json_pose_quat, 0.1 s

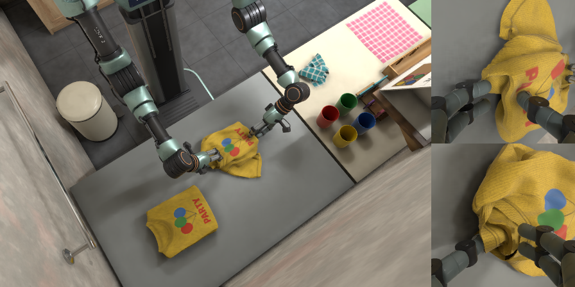R 539 -89 42, -1 53 -85, -2 85 53, 33, tips 0 -26 146, 12 24 147, -12 24 147. L 530 108 42, 2 -64 -77, 2 -77 64, 27, tips 0 23 145, 12 -21 146, -12 -21 146. Base. Camera 827 -259 1197, -28 18 -94, 52 86 1
{"right": {"position": [0.539, -0.089, 0.042], "rotation": [0.004, 0.012, -0.961, -0.277], "gripper": 0.033, "thumb": [0.000, -0.026, 0.146], "index": [0.012, 0.024, 0.147], "middle": [-0.012, 0.024, 0.147]}, "left": {"position": [0.530, 0.108, 0.042], "rotation": [0.342, 0.940, 0.012, 0.005], "gripper": 0.027, "thumb": [0.000, 0.023, 0.145], "index": [0.012, -0.021, 0.146], "middle": [-0.012, -0.021, 0.146]}, "base": [0.000, 0.000, 0.000]}

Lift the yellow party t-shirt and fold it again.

{"right": {"position": [0.538, -0.107, 0.058], "rotation": [-0.003, -0.014, -0.961, -0.277], "gripper": 0.040, "thumb": [0.000, -0.029, 0.146], "index": [0.012, 0.028, 0.147], "middle": [-0.012, 0.028, 0.147]}, "left": {"position": [0.528, 0.117, 0.057], "rotation": [0.342, 0.940, -0.012, -0.004], "gripper": 0.039, "thumb": [0.000, 0.029, 0.145], "index": [0.012, -0.028, 0.146], "middle": [-0.012, -0.027, 0.146]}}
